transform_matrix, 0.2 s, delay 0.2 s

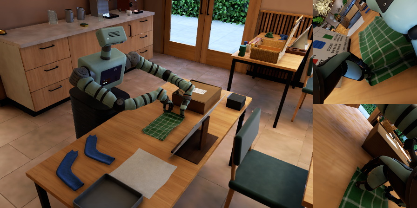R 482 215 19, 0 -1 -100, 8 100 -1, 32, tips 13 17 104, 18 61 105, 3 62 105. L 602 228 19, 0 0 -100, -40 92 0, 0, tips 13 -31 105, 17 -44 105, 3 -39 106. Base. Camera 1395 -1038 968, -55 67 -50, 77 64 2
right matrix: -0.997 0.080 0.003 0.482 0.080 0.997 -0.008 0.215 -0.004 -0.008 -1.000 0.019; gripper: 0.032; thumb: 0.013 0.017 0.104; index: 0.018 0.061 0.105; middle: 0.003 0.062 0.105
left matrix: -0.917 -0.399 0.003 0.602 -0.399 0.917 -0.003 0.228 -0.001 -0.004 -1.000 0.019; gripper: 0.000; thumb: 0.013 -0.031 0.105; index: 0.017 -0.044 0.105; middle: 0.003 -0.039 0.106
base: 0.000 0.000 0.000

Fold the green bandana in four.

right matrix: -0.997 0.072 0.002 0.482 0.072 0.997 -0.009 0.214 -0.003 -0.009 -1.000 0.017; thumb: 0.012 0.017 0.104
left matrix: -0.917 -0.399 0.002 0.602 -0.399 0.917 -0.003 0.228 -0.001 -0.004 -1.000 0.019; thumb: 0.018 -0.069 0.083; index: 0.016 -0.022 0.092; middle: 0.005 -0.026 0.098
